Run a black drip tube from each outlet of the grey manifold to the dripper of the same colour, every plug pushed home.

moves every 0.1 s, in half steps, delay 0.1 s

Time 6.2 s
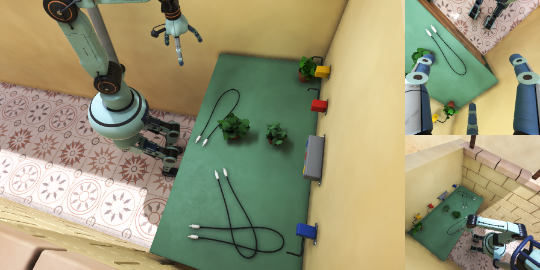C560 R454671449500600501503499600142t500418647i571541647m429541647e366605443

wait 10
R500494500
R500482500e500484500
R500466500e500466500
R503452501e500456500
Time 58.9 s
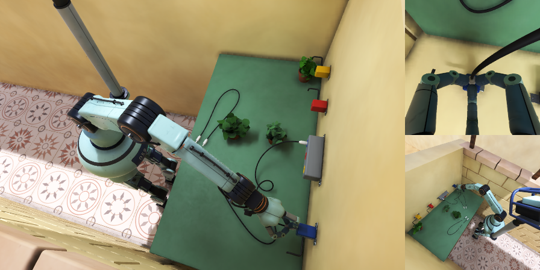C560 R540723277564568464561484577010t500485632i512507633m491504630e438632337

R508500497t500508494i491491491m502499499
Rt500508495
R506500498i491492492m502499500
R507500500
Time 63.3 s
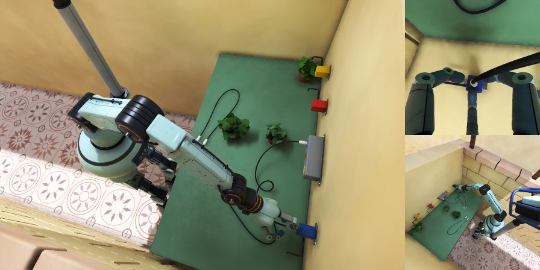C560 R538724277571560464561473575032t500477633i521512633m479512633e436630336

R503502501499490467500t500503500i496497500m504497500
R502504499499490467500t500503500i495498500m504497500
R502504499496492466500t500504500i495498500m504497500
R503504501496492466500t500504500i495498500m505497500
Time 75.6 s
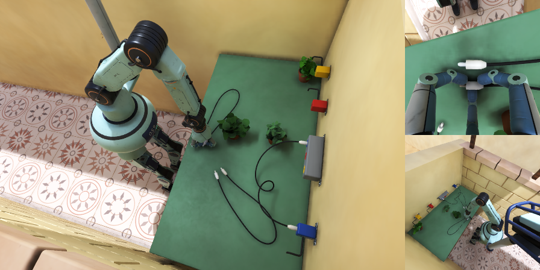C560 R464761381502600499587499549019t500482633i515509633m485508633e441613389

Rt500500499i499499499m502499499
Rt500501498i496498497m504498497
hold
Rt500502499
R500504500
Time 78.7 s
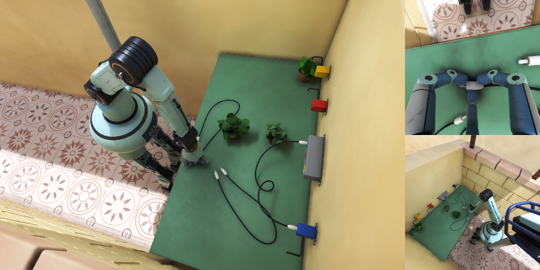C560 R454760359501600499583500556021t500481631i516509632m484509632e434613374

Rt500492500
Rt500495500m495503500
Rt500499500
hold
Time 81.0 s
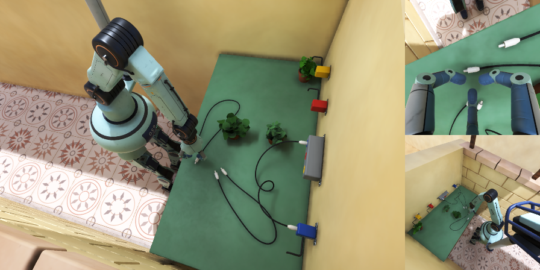C560 R455746360496600497596505527022t500480630i516509629m484509629e427603381

R506498505492544506500
R506496505489544505500
R505498507486546505500
R505498507485546503500
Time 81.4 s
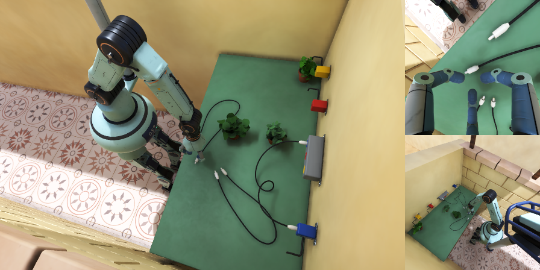C560 R456745361490599491599510493032t500476632i520512632m479512633e429603384

R506498505484544501500
R506498505483544500500
R505498507482542498500
R503498505482542498500
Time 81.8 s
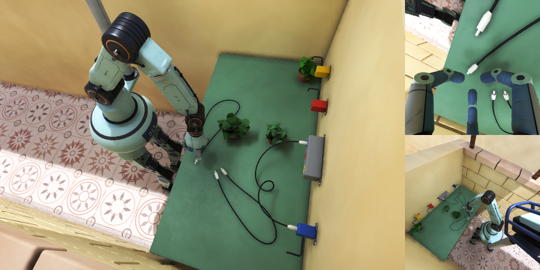C560 R457745362486598484593508464032t500476632i521512633m479512633e431604387

R505500507481542496500
R505500507478542496500
R505500507477542491500
R505500507477540491500
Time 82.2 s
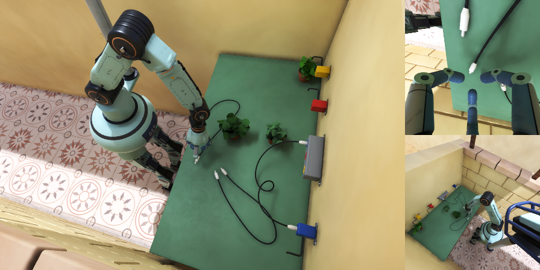C560 R458745364482595473575495434032t500476632i521512633m479512633e434605391

R503500505480534492500
R502502503482528491500
R502502503487522492500
R502502503491514494500
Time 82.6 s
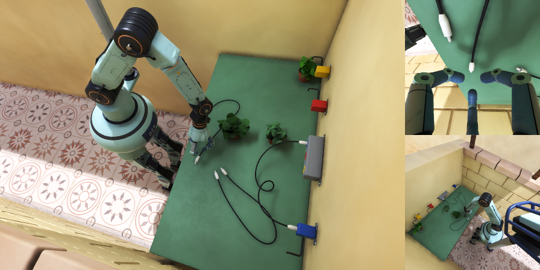C560 R458745364481592466560483422032t500476632i521512633m479512633e436606394

R501502502495508496500
R500500500
hold
hold
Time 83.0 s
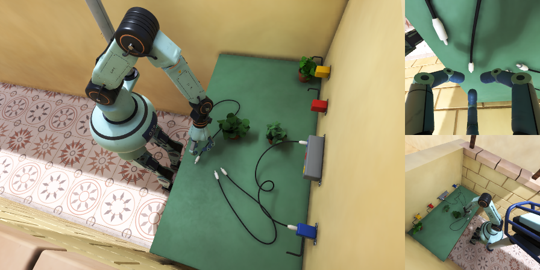C560 R458745364481591464555479419032t500476632i521512633m479512633e437607395

hold
R494520492492500506500
R487538485482502510500
R488546482481502511500
R488542482481502511500
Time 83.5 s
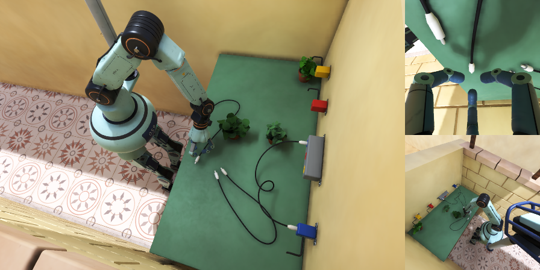C560 R457749363478588459556477420032t500476632i521512633m479512633e441611395

R490536485487500506500
R493528490
R497522495
R499520498
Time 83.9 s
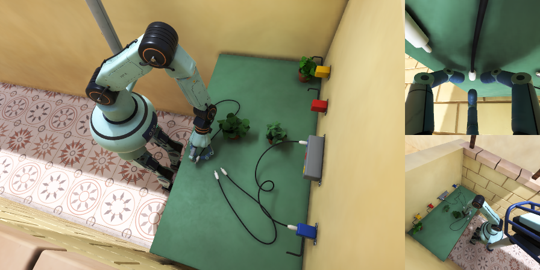C560 R454757359473583451556473422032t500476632i521512633m479512633e449621394

R500512500
hold
Rt500499501
Rt500498502
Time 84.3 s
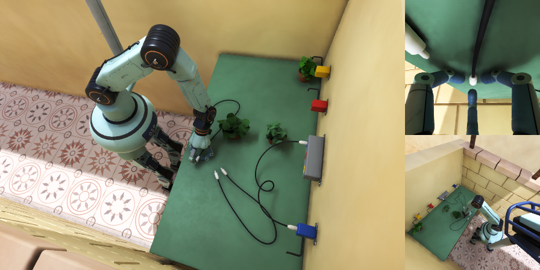C560 R454759359473583452557473422031t500477631i520513632m479512633e449621394

Ri502499501
hold
Rt500497502
hold
Rt500504502i497497501m505497500
Rt500505501
R499508498i496497500m505497500
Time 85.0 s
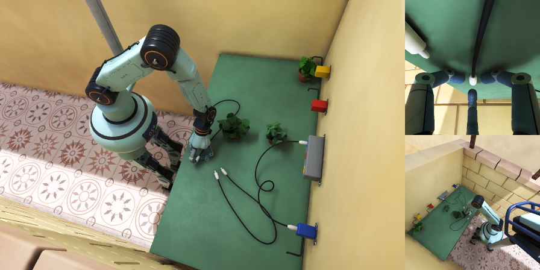C560 R454759359473583452557474422030t500477633i520512633m480512633e449621394

R499510496t500504500i495497500m505497500
R499512496t500504500i496497500m505497500
R501512494t500504500i496497500m505497500
R502514496t500504500i500499499m501500499
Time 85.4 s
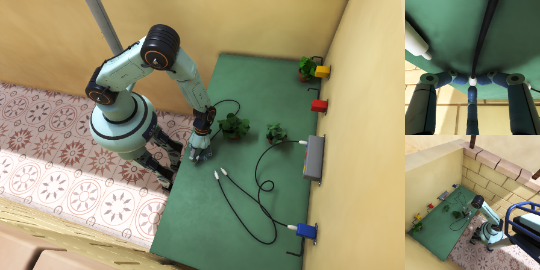C560 R454759360473584452557474422018t500483633i514509633m486508633e449622394

Rt500499500i500499500
Rt500501499i497497498m504498498
Rt500502499i495496497m506497497
hold
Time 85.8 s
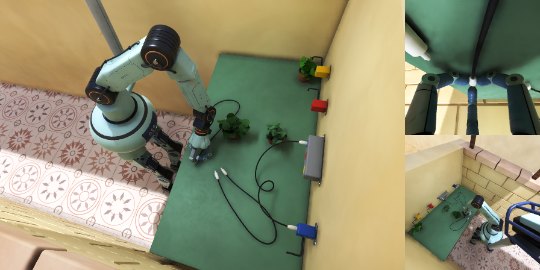C560 R454759359473583452557473422015t500485631i512509632m485508632e450622394

R502504496
R502496496
R501490497
R499482498t500502499i497497498m501500501
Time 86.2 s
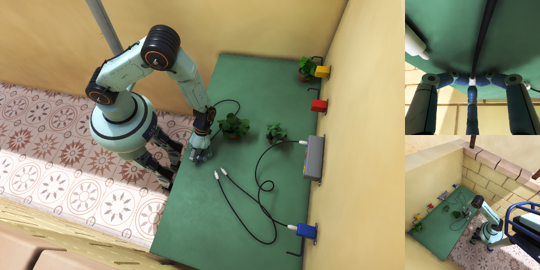C560 R454759359473583452557473422012t500485632i512508632m489506630e449622394

R498474501t500501499i498497498m498501502
R498470501
R500480500
hold
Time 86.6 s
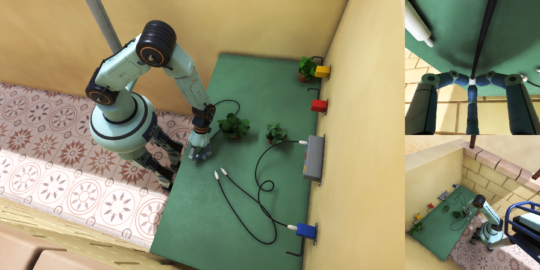C560 R454754359473583451557472422012t500485632i512508632m489506631e446617394

hold
Rm500499500
Ri499497499
hold
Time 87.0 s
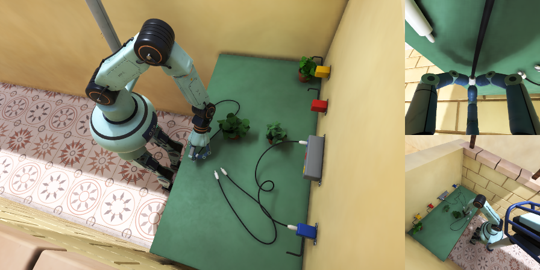C560 R454753359473583451556472422013t500485632i512508632m488506631e446617394

hold
hold
R497480507499498498500
R497456514499496496500
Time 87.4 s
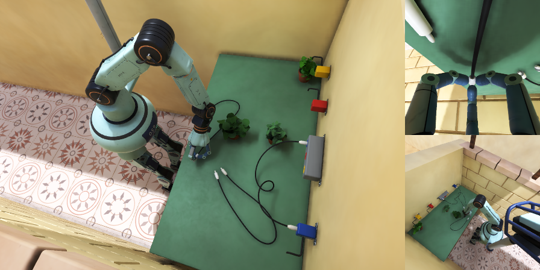C560 R454753359473583451557472422013t500484632i512508633m488506631e445615395

R498430526500494490500
R498414533498490487500
R501408540499486484500i498498498m501500500
R507410546500484483500t500502498i497498497m502500499
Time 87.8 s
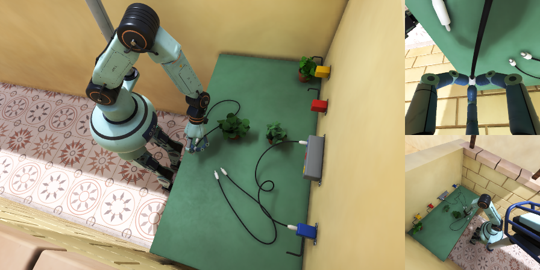C560 R454739364482584449558468425013t500484632i512507633m488506631e435604400

R514416551501480484500t500503498i496497497m502499499
R519420555503474486500m503498498
R525428561506466488500t500504498i496496497
R533432565508460490500i495496497
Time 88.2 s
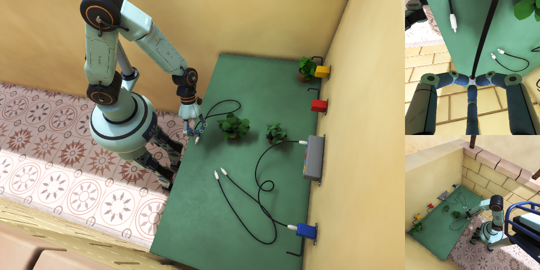C560 R457720375500586449565461435012t500485632i512508632m489506631e414590407

R540440565507458493500i495496496
R547448567508456494500t500504497m501499500
R555458569508452497500
R562464569504450499500
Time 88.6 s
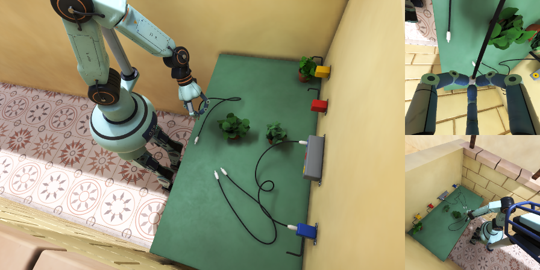C560 R467705392523588458582459459011t500485632i511508632m490505630e396583410

R568474570503448501500
R573482567501450502500
R579488562499450503500i496494496m500500501
R584496559497450502500
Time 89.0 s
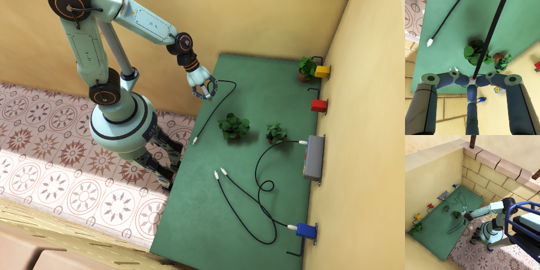C560 R480700405535588469591460488010t500485632i511508632m491505630e398583411

R586504550497454502500
R589512548496456501500
R593518540496458501500
R593522533493460500500
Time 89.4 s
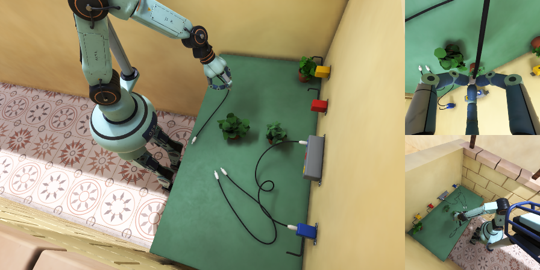C560 R501701418543588481589462525011t500485632i511508632m490505630e413589415

R595528525492464498500
R595532517493466497500
R596536509493470497500m499500501
R596538502492474496500
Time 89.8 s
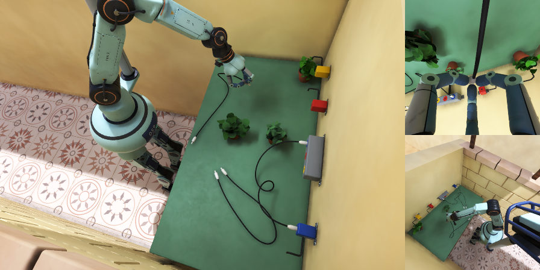C560 R522707424547587488579464549011t500485632i511508632m490505630e428598417

R594542496493478493500
R594544488493480493500
R591544481493484493500
R589546475494486492500t500505496i496493495
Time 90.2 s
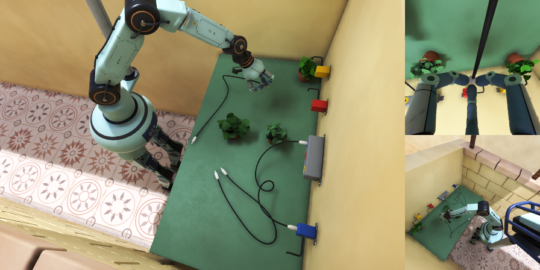C560 R540715424551585491570465562011t500485632i511508632m490505631e439608418

R588548469493490490500
R584548464493492490500
R573542464496496491500
R559534466496498491500
